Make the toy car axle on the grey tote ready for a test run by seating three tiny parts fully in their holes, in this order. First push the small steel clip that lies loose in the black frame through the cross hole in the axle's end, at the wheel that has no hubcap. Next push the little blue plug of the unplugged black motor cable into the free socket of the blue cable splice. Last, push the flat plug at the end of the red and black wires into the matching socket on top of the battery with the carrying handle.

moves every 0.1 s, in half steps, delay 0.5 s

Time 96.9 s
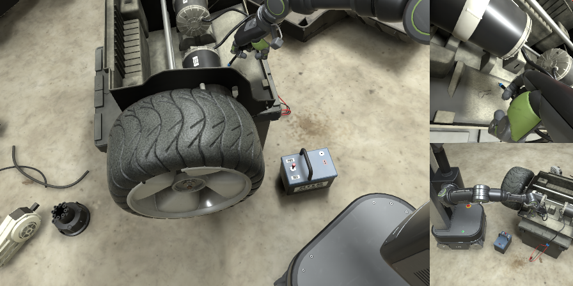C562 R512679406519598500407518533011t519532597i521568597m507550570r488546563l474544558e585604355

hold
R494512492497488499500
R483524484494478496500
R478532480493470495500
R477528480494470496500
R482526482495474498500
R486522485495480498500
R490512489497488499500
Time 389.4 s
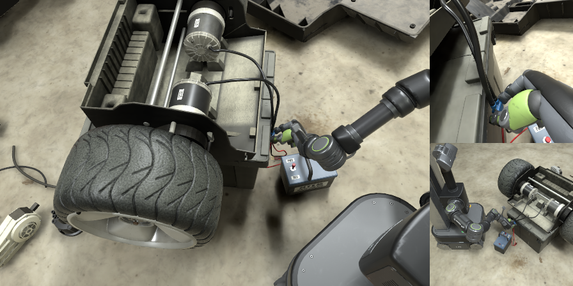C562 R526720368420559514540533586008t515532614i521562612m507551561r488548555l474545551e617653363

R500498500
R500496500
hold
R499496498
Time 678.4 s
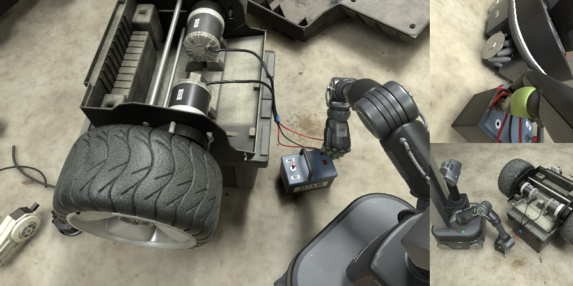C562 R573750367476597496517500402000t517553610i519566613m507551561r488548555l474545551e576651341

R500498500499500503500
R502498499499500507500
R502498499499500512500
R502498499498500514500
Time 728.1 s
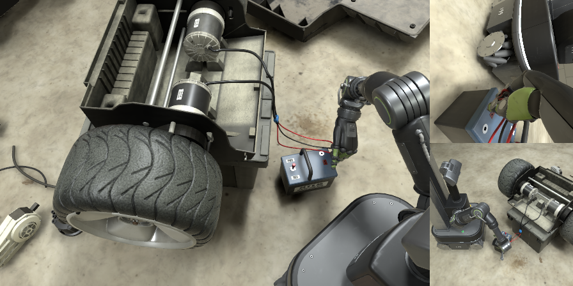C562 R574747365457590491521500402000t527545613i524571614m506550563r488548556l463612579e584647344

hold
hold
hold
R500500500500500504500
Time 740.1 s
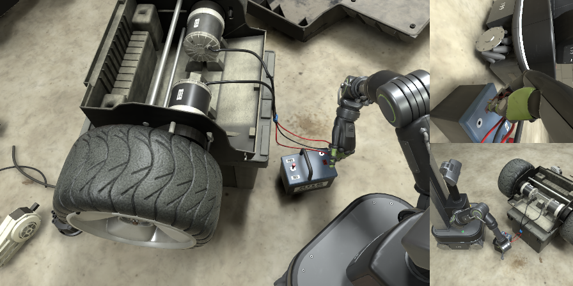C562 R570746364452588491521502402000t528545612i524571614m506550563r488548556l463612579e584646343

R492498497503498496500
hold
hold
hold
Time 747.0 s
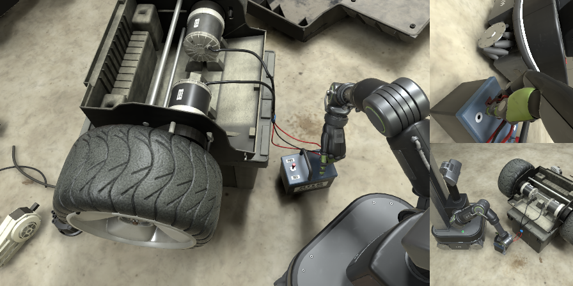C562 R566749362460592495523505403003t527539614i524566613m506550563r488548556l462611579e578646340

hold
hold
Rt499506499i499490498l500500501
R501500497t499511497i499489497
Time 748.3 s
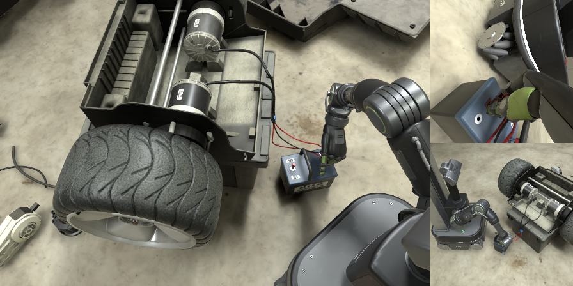C562 R566749362460592496523506403001t526542614i524568613m506550563r488548556l462610580e579646340

Rt503521490i501493499
hold
Rt502519491i500491499l500500499
hold
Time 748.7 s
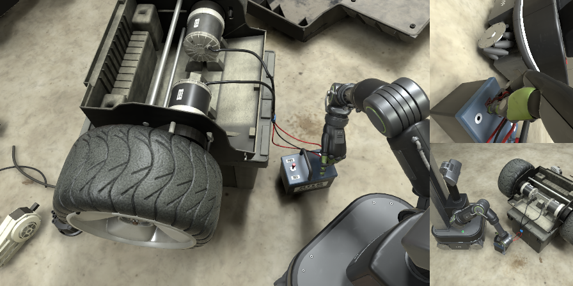C562 R566749362460592496523506403001t526542614i526569614m506550563r488548556l462611579e578646340

hold
R501502497
hold
hold
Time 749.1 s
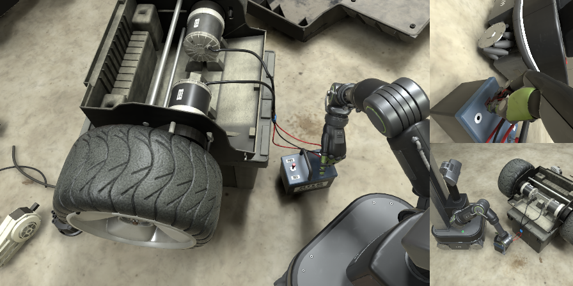C562 R566749362460592496523506403000t527544613i528571614m506550563r488548556l462610580e579646340

R499502498
R498502501
hold
hold
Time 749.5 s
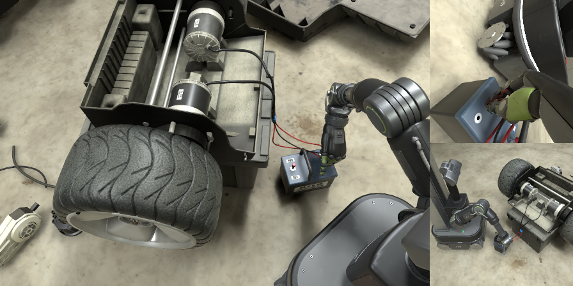C562 R566749362460592496523506403000t527544613i529571614m506550563r488548556l462611579e578646340

Rt501519491i499491499l500500501
Ri500492499
Rt500519491
hold
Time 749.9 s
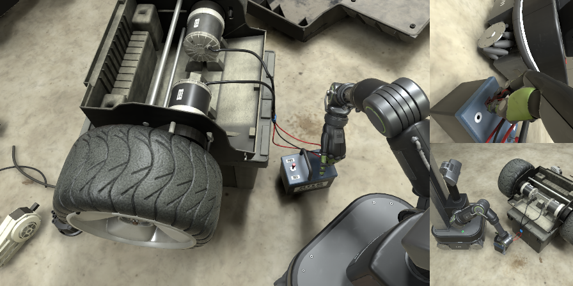C562 R566749362460592495523505403000t527544613i529571614m506550563r488548556l462611579e578646340

Ri500491499
Rt502518491
hold
hold
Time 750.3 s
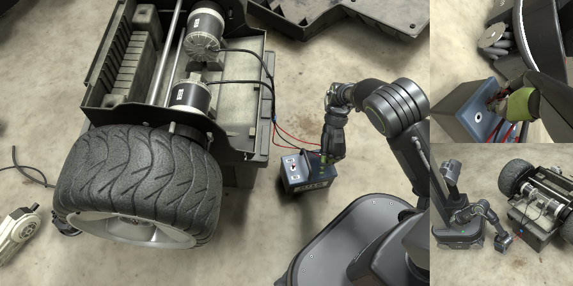C562 R566749362460592495523505403000t526544613i530571614m506550563r488548556l461611580e578646340

R498502501497504499500
R498502501495508498500
R499502503493512499500
R499502503493510499500
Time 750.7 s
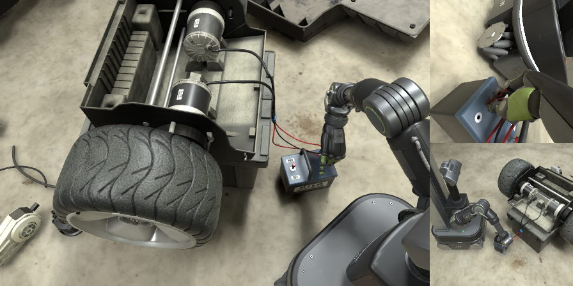C562 R566749362460592495523505403000t526545613i532571614m506550563r488548556l462611580e578646340

R498502501493508499500
hold
R500502500500500500500
hold
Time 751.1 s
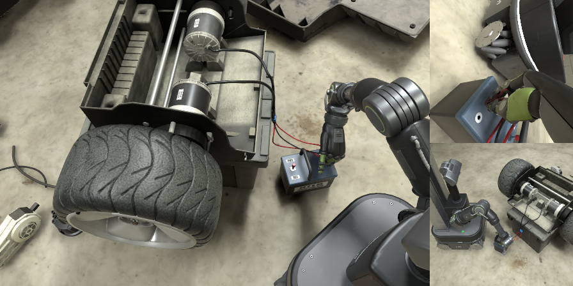C562 R566749362461592494520503402000t527545612i532571614m506550563r488548556l462611580e578647340

hold
R500502500497504499500
R499502503493508499500
R499502503491512500500
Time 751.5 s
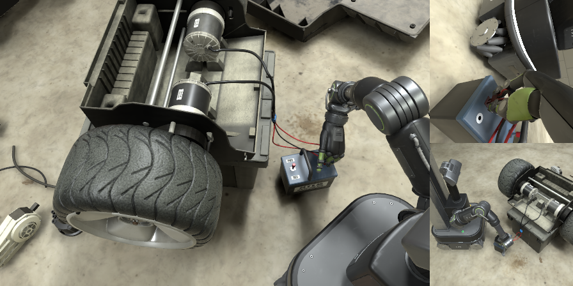C562 R566749363461592493515499401000t526545612i532571614m506550563r488548556l462611580e579648342

R499502503493512499500
hold
hold
hold
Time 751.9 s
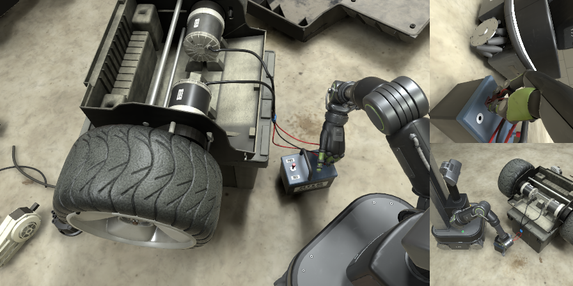C562 R566749363461592492513497401000t526545612i532571614m506550563r488548556l462611580e579649343

hold
hold
R496502500
hold
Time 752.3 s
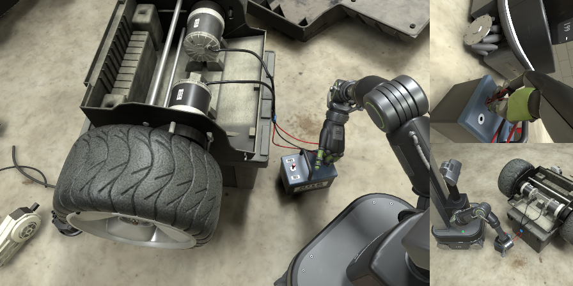C562 R566749363461592491508493401000t526545612i533571614m506550563r488548556l462611580e580649344

R496502500500500500500
hold
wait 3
R498504501
hold
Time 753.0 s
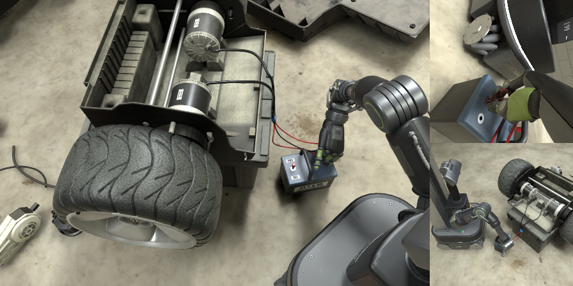C562 R565749363461592491507493401000t526545612i533572614m506550563r488548556l462611580e580650344

hold
R497504499
hold
hold
R498504501
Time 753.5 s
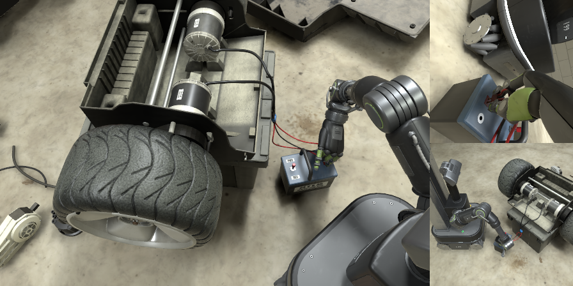C562 R565749363461592491507493401000t526545612i533572614m506550563r488548556l462611580e580650344

hold
hold
hold
R498506501
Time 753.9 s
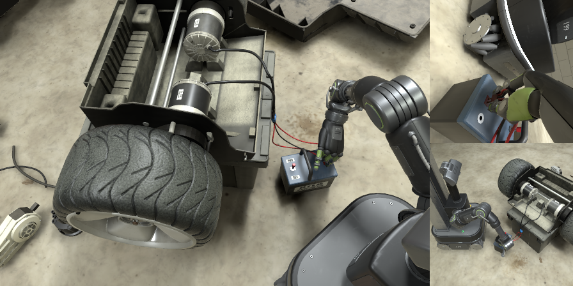C562 R565749363462592491507493401000t526545612i533572614m506550563r488548556l462611580e580650344

hold
R497506499
hold
hold
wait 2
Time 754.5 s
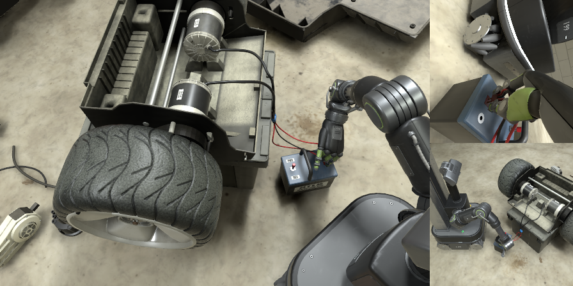C562 R565749363462592491507493401000t526545612i533572614m506550563r488548556l462611580e580650344

R498506501
R498508501
hold
hold
hold
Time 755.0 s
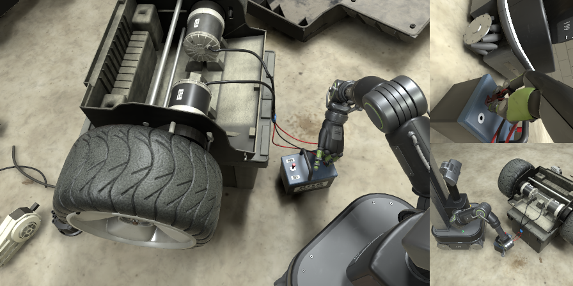C562 R565749363462592491507493401000t526545612i533572614m506550563r488548556l462611580e580650344

hold
hold
hold
R500506500
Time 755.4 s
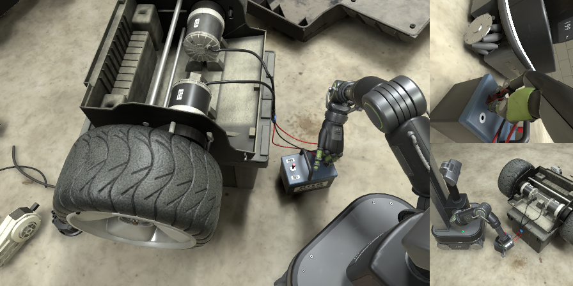C562 R565749363462592491507493401000t527545612i533572614m506550563r488548556l462611580e580650344

hold
hold
R497506499
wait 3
R498508501
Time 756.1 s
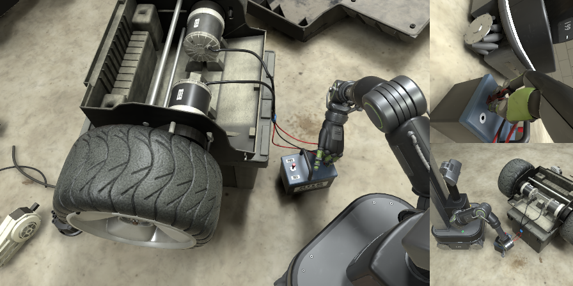C562 R565750363462592491507493401000t527545612i533572614m506550563r488548556l462611580e580650344

hold
hold
hold
hold
hold
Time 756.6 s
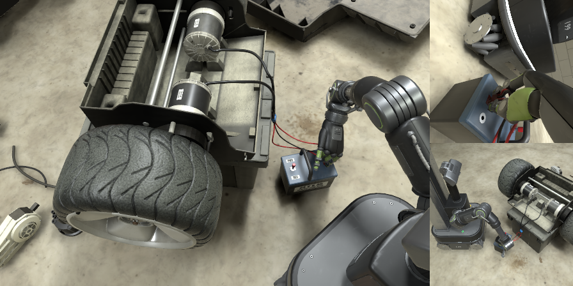C562 R565750363462592491507493401000t527545612i533572614m506550563r488548556l462611580e580650344

R499508498
R499510498
hold
hold
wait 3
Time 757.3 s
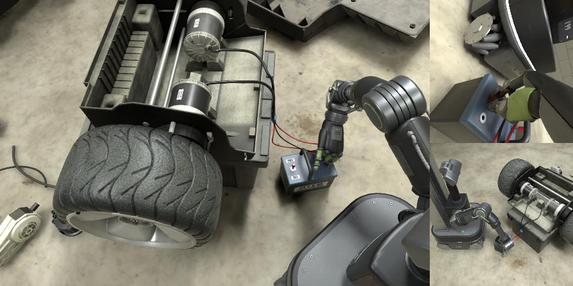C562 R565750363462592491507493401000t527545612i533572614m506550563r488548556l462611580e580651344

hold
R497510499
hold
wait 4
R499512498
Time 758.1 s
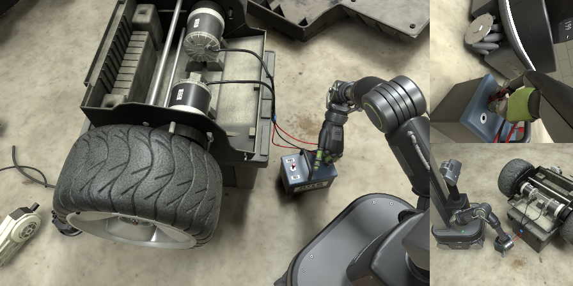C562 R565750363462592491507493401000t526545612i533572614m506550563r488548556l462611580e580651345

hold
hold
R497512499
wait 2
Rt503517492
hold
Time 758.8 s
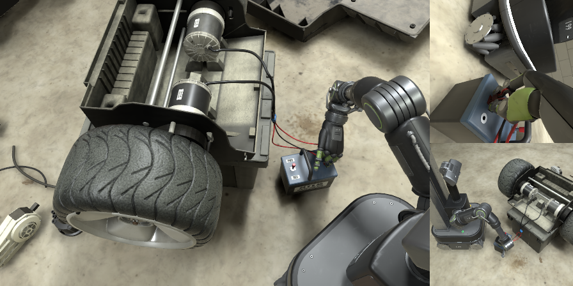C562 R565750363462592491507493401000t526545612i532572614m506550563r488548556l462611580e580651345

hold
R499510498
R499508498
hold
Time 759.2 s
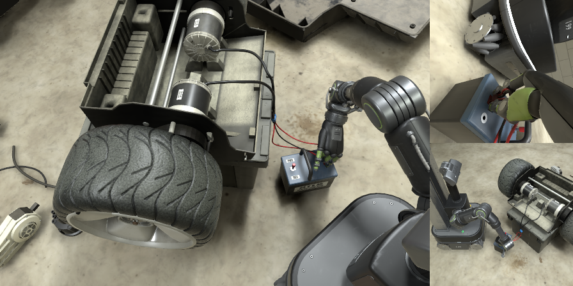C562 R565750363462592491507493401000t526546612i532572614m506550563r488548556l462611580e580651345

hold
hold
R499506498
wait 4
R499504498
hold
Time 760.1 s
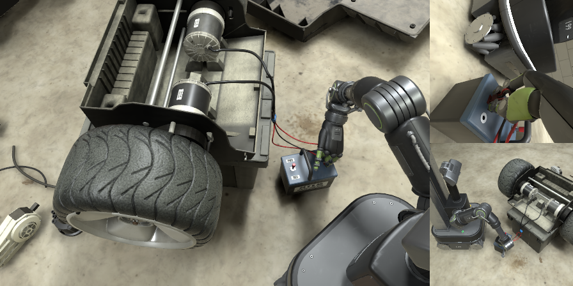C562 R565750363461592491507493400000t527545612i533572614m506550563r488548556l462611580e580651344

hold
hold
hold
R500502500
R500500500
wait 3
R499498498
hold
R500496500
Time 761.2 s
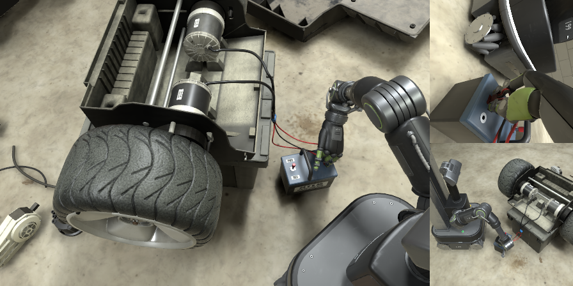C562 R565750363461592491507493401000t527545612i533572614m506550563r488548556l462611580e580650344

hold
R500498500
hold
hold
Rt498493500i500504500
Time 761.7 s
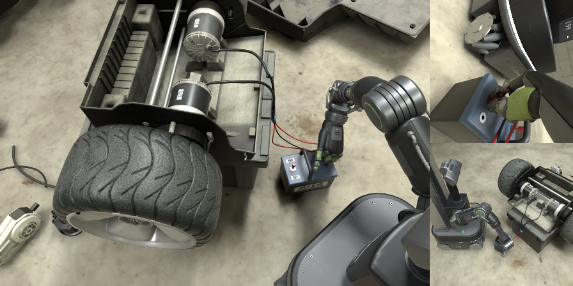C562 R565750363461592491507493400000t528545612i533572614m506550563r488548556l462611580e580650344

Rt498495498i500506500
Rt497495498i500508500
Rt498491499i501508500
Rt499492501i498502500
Rt500493502i495498500
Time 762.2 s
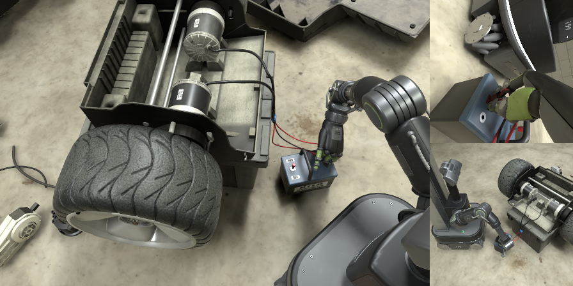C562 R565750363461592491507493401001t527544612i533572614m506550563r488548556l462611580e580650344

Rt501495502i495497500
Rt501497502i496499500
Rt501498501i497499500
Rt500499501
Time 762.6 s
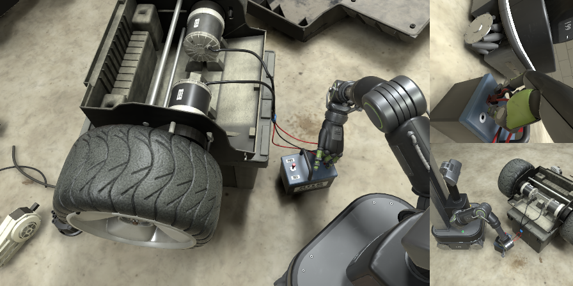C562 R565750363461592491508493401013t525536611i532580614m506550563r488548556l462611580e580650344

hold
Ri499500500
hold
R500496500502496499500
R502492499506488499500
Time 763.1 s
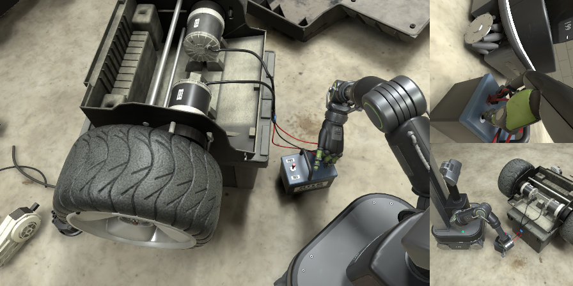C562 R565750363461592491508493401017t526530614i526576614m506550563r488548556l462611580e580650344

R503490496509482500500
R504490496511482499500
R503492496508486498500
hold
R500498500
hold
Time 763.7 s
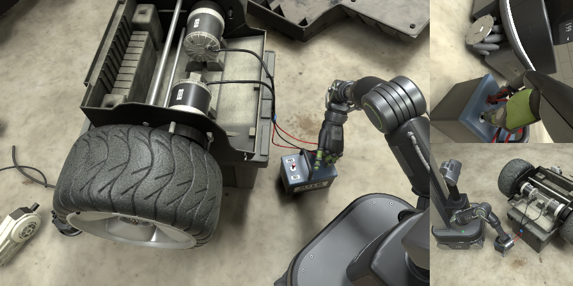C562 R565749363462592491513496401017t526530614i525576614m506550563r488548556l462611580e579649343

hold
hold
Rt499510500i501494500
hold
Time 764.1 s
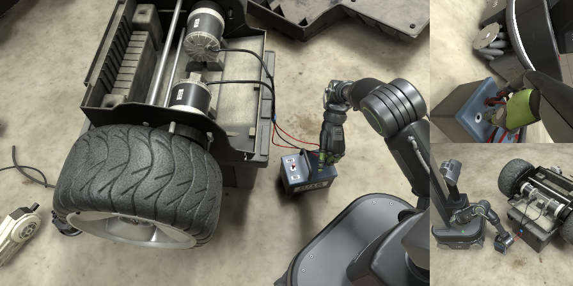C562 R566748363463593492520500402017t526530614i525576614m506550563r488548556l462611580e578648341

Rt500512499i500493500
Rt501510498i499491499
Ri499491499
Rt502511497
Rt502518493i500491498
Rt503524490
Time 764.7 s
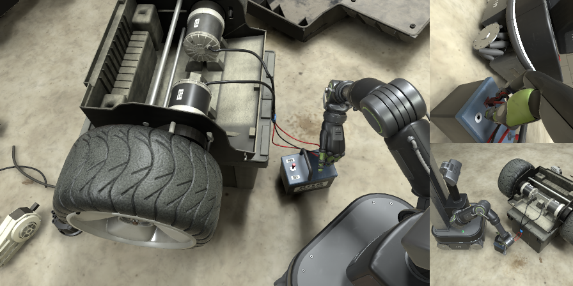C562 R566748363463593492520500402007t525537614i526572614m506550563r488548556l462611580e578648341

Rt503526488
R500500500500498500500t503525487
Rt502522488e506498504
R501500497
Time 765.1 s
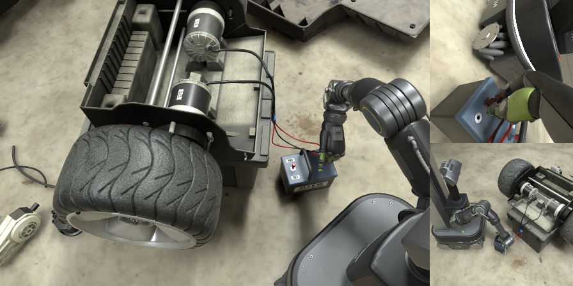C562 R566748363463593492520500402002t525541614i525569614m506550563r488548556l462611580e578648341

hold
hold
hold
R499498503
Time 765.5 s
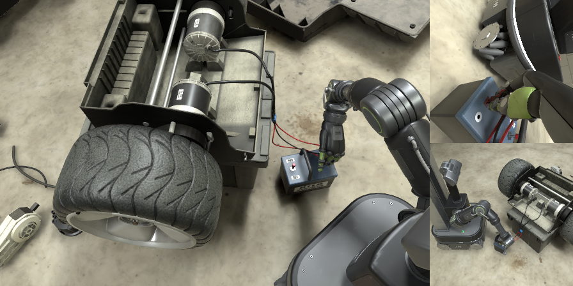C562 R566748363463593492521500402000t526548612i527575614m506550563r488548556l462611580e578648341

R498498505
hold
hold
hold
